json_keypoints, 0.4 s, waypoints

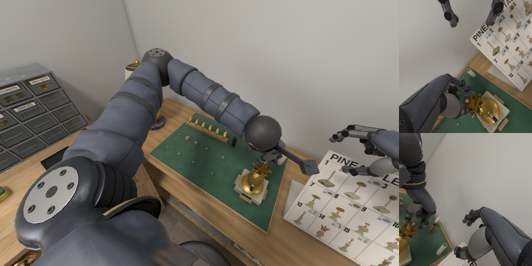R 504 -96 327, 36 36 -86, 61 61 51, 59, tips 15 10 125, 24 83 125, 7 84 125, -10 40 66, -22 39 59. L 457 44 207, 0 0 -100, -98 21 0, 4, tips 0 -33 124, 30 -60 125, 7 -44 70, -10 -42 62, -21 -41 56. Base. Camera 112 51 612, 55 44 -71, 63 -78 0
{"right": {"points": [460.6, -138.4, 430.2, 479.4, -119.4, 306.8, 527.7, -71.8, 346.5], "thumb": [15.5, 9.8, 124.6], "index": [23.7, 83.1, 125.4], "middle": [6.6, 83.5, 125.5], "ring": [-10.0, 40.0, 66.0], "little": [-21.5, 39.1, 59.2]}, "left": {"points": [456.9, 43.8, 327.4, 445.3, 46.7, 207.4, 469.2, 41.5, 207.4], "thumb": [0.4, -32.5, 124.4], "index": [30.2, -59.7, 125.1], "middle": [6.7, -44.3, 70.1], "ring": [-10.0, -41.6, 62.4], "little": [-21.3, -40.8, 55.7]}, "base": [0.0, 0.0, 0.000]}

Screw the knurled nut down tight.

{"right": {"points": [461.0, -137.9, 429.9, 479.8, -118.9, 306.5, 528.0, -71.4, 346.1], "thumb": [15.6, 10.4, 124.5], "index": [23.6, 82.6, 125.4], "middle": [6.6, 83.0, 125.5], "ring": [-10.0, 40.0, 65.9], "little": [-21.3, 39.1, 59.2]}, "left": {"points": [458.3, 44.6, 326.7, 440.0, 49.0, 206.7, 477.3, 40.9, 206.8], "thumb": [13.1, -23.9, 123.7], "index": [17.6, -70.5, 125.0], "middle": [6.6, -44.3, 69.3], "ring": [-10.0, -41.5, 62.1], "little": [-21.4, -40.8, 55.2]}, "base": [0.1, 0.0, 0.000]}
